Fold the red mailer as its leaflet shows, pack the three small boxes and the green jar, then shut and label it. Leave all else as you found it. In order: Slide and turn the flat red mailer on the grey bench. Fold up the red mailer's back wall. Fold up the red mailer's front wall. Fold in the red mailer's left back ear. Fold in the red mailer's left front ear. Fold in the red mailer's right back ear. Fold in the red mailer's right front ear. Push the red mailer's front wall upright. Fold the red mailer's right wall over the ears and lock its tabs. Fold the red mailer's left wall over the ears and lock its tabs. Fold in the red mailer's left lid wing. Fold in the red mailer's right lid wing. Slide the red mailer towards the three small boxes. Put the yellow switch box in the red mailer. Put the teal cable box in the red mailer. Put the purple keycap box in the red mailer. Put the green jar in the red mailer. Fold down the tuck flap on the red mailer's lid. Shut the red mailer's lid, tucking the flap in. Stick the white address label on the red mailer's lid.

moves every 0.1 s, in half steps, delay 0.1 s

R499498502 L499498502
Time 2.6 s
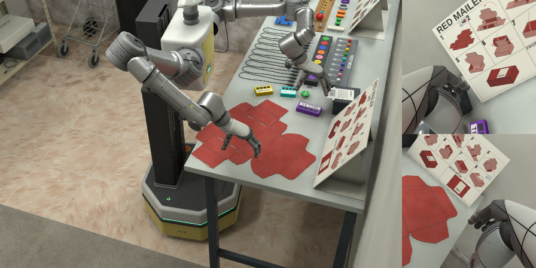C541 R523809583500600500597500476103t509490633i525612635m507613635r489613631e428711602 L604809666500600500403500524104t509510633i525388635m506387635r489387631e598761758

R499494502 L499494502
R497484503e503486497 L498484504e501488498
R497470503e504472495 L498470504e500472500
R497458503e504462495 L497458503e499462497
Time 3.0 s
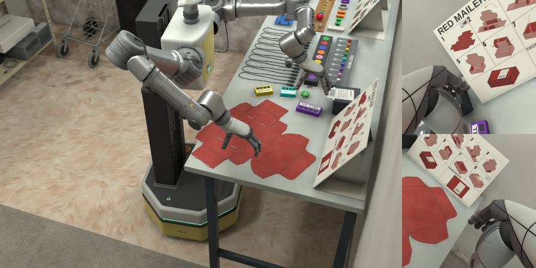C541 R523805583500600500597500476103t509490633i525612635m507613635r489613631e428708602 L604805666500600500403500524104t509510633i525388635m506387635r489387631e598758758

R499448502e500458500 L497450503e499456497
R499446502e499458502 L499446502e499454497
R499452502e501460498 L499452502e499458497
R499458502e502462494 L498458504e501462498
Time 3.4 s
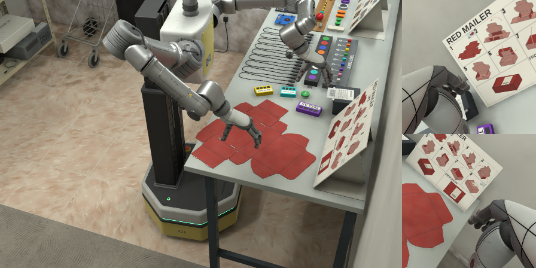C541 R523795583500600500597500476103t509490633i525612635m507613635r489613631e427699603 L604795666500600500403500524104t509510633i525388635m506387635r489387631e598748757

R499460502e504462495 L498460504e501462498
R497462503e504462495 L499462502e501464498
R497458503e503460497 L497460501e499462497
R498458504e504460495 L497458503e499462497
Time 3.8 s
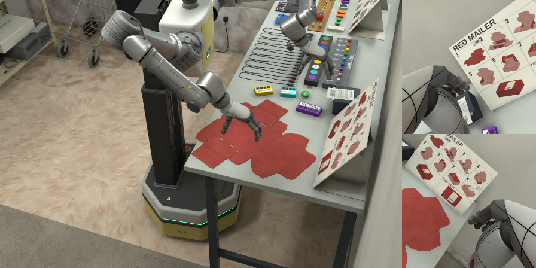C541 R523786583500600500597500476103t509490633i525612635m507613635r489613631e427690603 L604787666500600500403500524104t509510633i525388635m506387635r489387631e598739757

R498458504e505462493 L498458504e501462498
R499458502e505460493 L498460504e501460498
R499458502e504460495 L498458504e499460497
R497462503e505462493 L499462502e501464498
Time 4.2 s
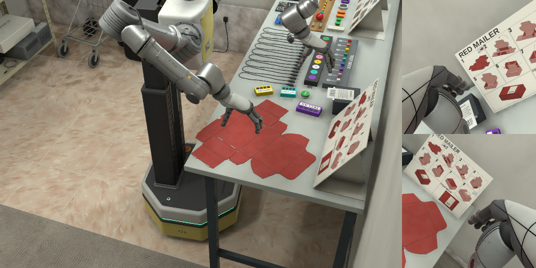C541 R523778583500600500597500476103t509490633i525612635m507613635r489613631e428681603 L604778666500600500403500524104t509510633i525388635m506387635r489387631e598730758

R497472503e509466489 L499474502e501472498
L497488503
hold
hold
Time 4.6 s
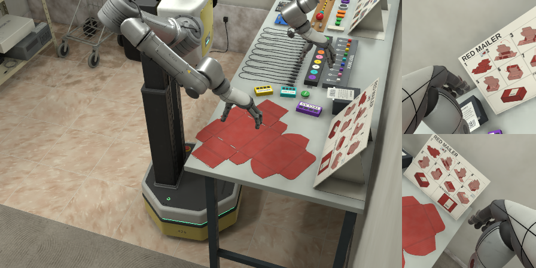C541 R523775583500600500597500476103t509490633i525612635m507613635r489613631e428676602 L603775666500600500403500524104t509510633i525388635m506387635r489387631e598726757

hold
hold
hold
B496496500
B488489501
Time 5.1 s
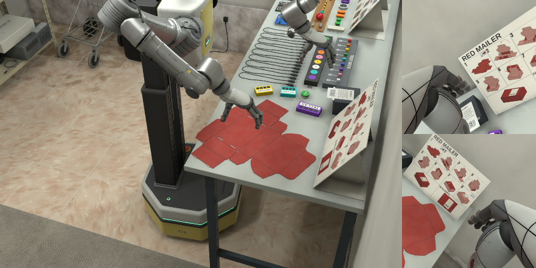C541 R523774583500600500597500476103t509490633i525612635m507613635r489613631e427676602 L603774666500600500403500524104t509510633i525388635m506387635r489387631e597726757

B478481503
B469474503
B462468503
B458463504
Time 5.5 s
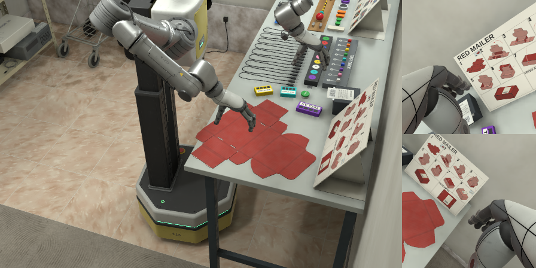C541 R509774576500600500597500477103t509490633i525612635m507613635r489613631e413677594 L588774659500600500403500523104t509510633i525388635m506387635r489387631e582726750

B454460505
B452459505
B453459504
B456461504
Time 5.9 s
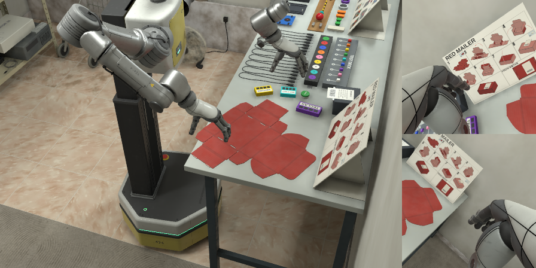C541 R487775563500600500598500479103t509490633i525612635m507613635r489613631e391676580 L565774648500600500402500521104t509510633i525388635m506387635r489387631e557726740

B460465504
B466471503
B473477502
L504500506 B482484502
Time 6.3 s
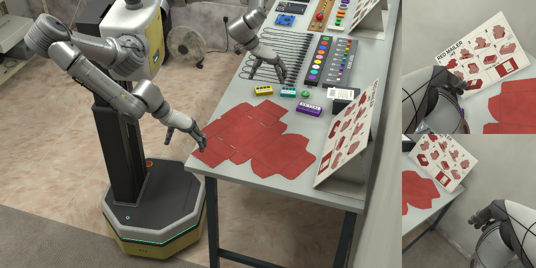C541 R470774554500600500598500480103t509490633i525612635m507613635r489613631e375676570 L547774640500600501402500520104t509510633i525388635m506387635r489387631e539726732

B491492501
B497496500
B498492501
B495483502
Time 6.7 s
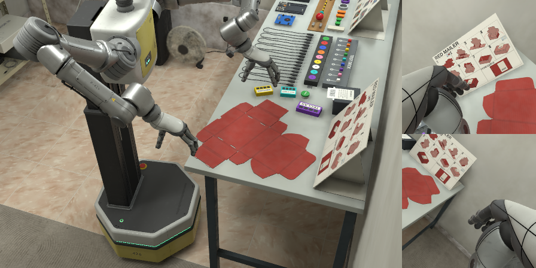C541 R468774553500600500598500480103t509490633i525612635m507613635r489613631e372676567 L545775638500600500402500520104t509510633i525388635m506387635r489387631e536726729

B492475503
B489468503
B487461503
B486455504
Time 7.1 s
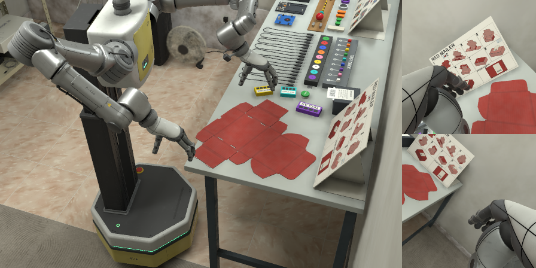C541 R462774542500600500598500481103t509490633i525612635m507613635r489613631e365677555 L539774628500600500402500520104t509510633i525388635m506387635r489387631e528726717

B484450505
B483446506
B482443506
B481441505
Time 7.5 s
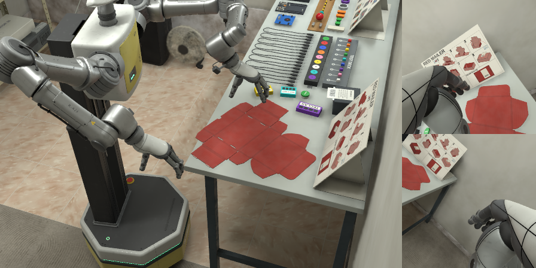C541 R454774522500600500598500482103t509490633i525612635m507613635r489613631e356676532 L529775610500600500402500518104t509510633i525388635m506387635r489387631e516726698

B480440505
B481440506
B481441506
B482443505
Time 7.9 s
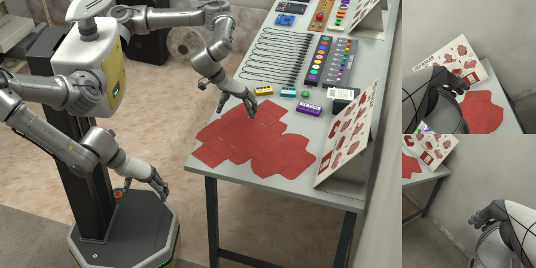C541 R441774496500600500599500484103t509490633i525612635m507613635r489613631e345676507 L515774584500600500401500516104t509510633i525388635m506387635r489387631e502726676

B483446505
B484451505
B486456504
B488462503
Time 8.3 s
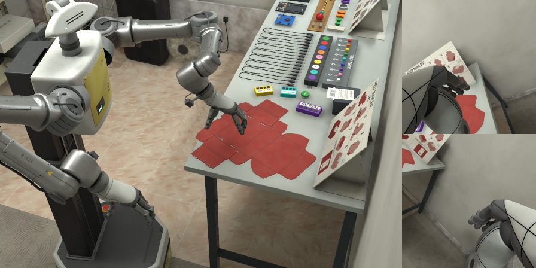C541 R434775478500600501599500485103t509490633i525612635m507613635r489613631e336676486 L506774567500600501401500515104t509510633i525388635m506387635r489387631e491726657

B490469503
B492477503
B495484502
B497492500
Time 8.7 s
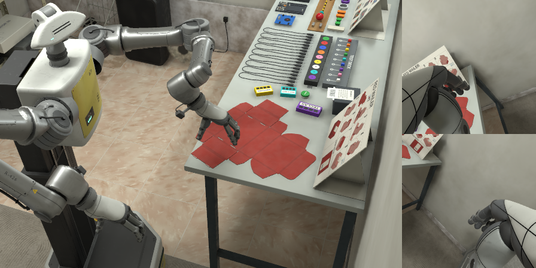C541 R429774466500600501599500486103t509490633i525612635m507613635r489613631e332676476 L500774556500600501401500514104t509510633i525388635m506387635r489387631e486726648

hold
hold
hold
hold
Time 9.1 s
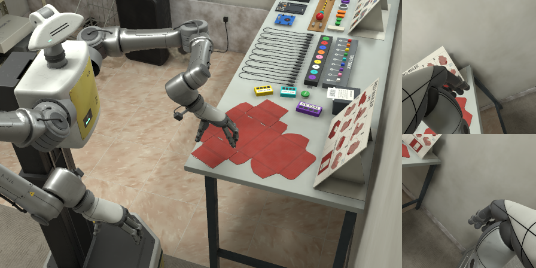C541 R428774466500600500599500486103t509490633i525612635m507613635r489613631e332676475 L500774557500600500401500514104t509510633i525388635m506387635r489387631e485726647

hold
hold
hold
hold
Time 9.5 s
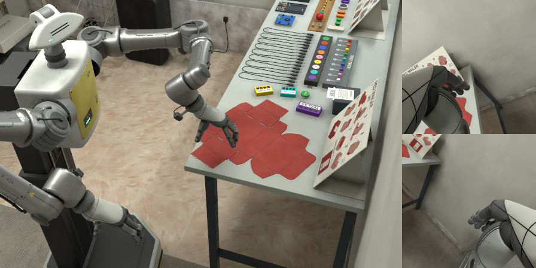C541 R428775465500600500599500486103t509490633i525612635m507613635r489613631e332676475 L500774556500600500401500514104t509510633i525388635m506387635r489387631e485726647

L498498504i500499500
Lt502485504i501493497m500495500r500499500
Lt507453504i502476488m500485497r499490497
Lt514418492i503467480m499468492r497482493
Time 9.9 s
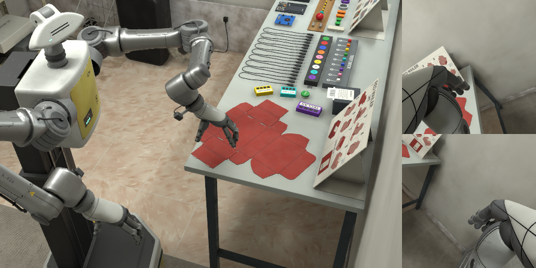C541 R428774466500600500599500486103t509490633i525612635m507613635r489613631e332676475 L500774556500600500401500514102t510503635i525386634m506385635r489386631e485726647

Lt518406470i503464472m498460482r494466481
Lt515427464m498465479r494469480
Lt509460471i501488487m499484488r496481486
Lt504485486m500491492r498490491
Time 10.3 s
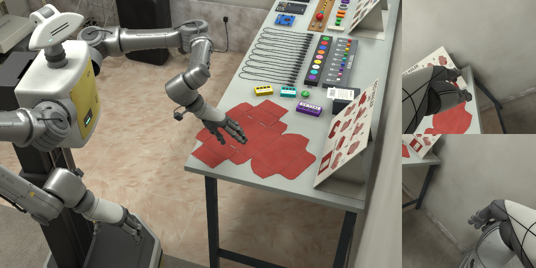C541 R428774466500600500599500486103t509490633i525612635m507613635r489613631e332676475 L500774556500600500401500514040t529400606i528349610m505339615r482349611e485726647

Li501496495m500495495r499495495
Lm500496496r499496496
L495500502499500502500
L488506502495500507500
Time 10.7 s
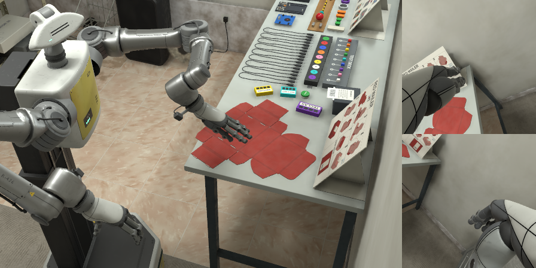C541 R428774466500600500599500486103t509490633i525612635m507613635r489613631e332676475 L500774556500600500401500514038t530396602i529348609m505334610r481344606e485726647

L481512499489500515500e502516512
L473516498485498522500e502518516
L465518496480496528500e502520522
L455518494474496537500e503532529
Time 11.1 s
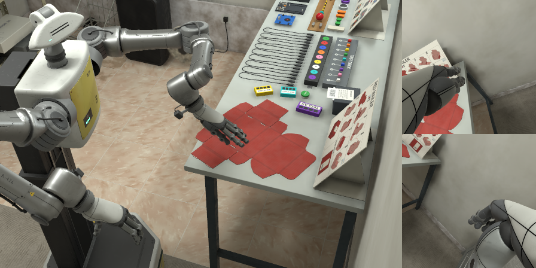C541 R428774466500600500599500486103t509490633i525612635m507613635r489613631e332676475 L495777555487599491402488513038t530396601i529348609m505334610r481344605e486730650

L447514491469494544500e502540538
L442504489462488551500e499540540
L439494490458484561500e497546550
L441476491455478568500e494550558
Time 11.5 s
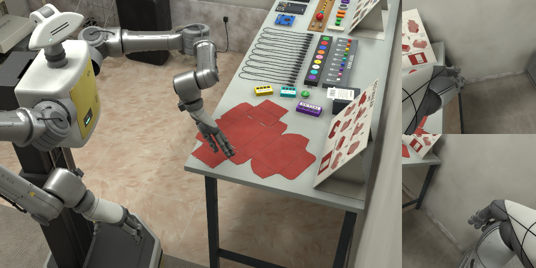C541 R428774466500600500599500486103t509490633i525612635m507613635r489613631e332676475 L482779551456583466410458514038t530396601i529348609m505334610r481343605e485738660

L451460493453472574500e489558558
L467440495450466581500e484560565
L488424502448458589500e479562567
L520412515450452596500e473566571
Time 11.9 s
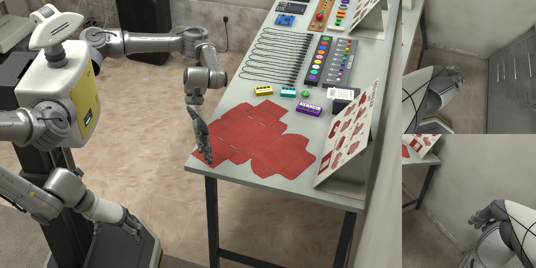C541 R428774466500600500599500486103t509490633i525612635m507613635r489613631e332676475 L472765547435522427449417520038t530396601i529348609m505334610r481343605e482750674

L555410529450446601500e466564577
L592418549452440608500e460564577
L628436572454434613500e452564580
L657466597455430616500e447562578
